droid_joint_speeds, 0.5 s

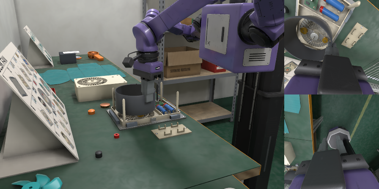R joints 137 113 53 139 32 137 -143, 312 -385 918, 0 0 -100, -85 -53 0, 31. L joints 136 41 34 115 -45 -70 -83, 458 215 892, 0 0 -100, -47 88 0, 3. Torso joints 693. Base. Camera 606 964 1163, -16 -93 -32, -98 17 -1

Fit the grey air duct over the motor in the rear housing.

[0.00, 0.00, -0.01, 0.00, 0.00, -0.01, 0.00, 0.67, -0.07, 0.01, 0.02, 0.00, -0.08, 0.03, 0.02, 1.00, 0.002, 0.000, 0.000, 0.000]
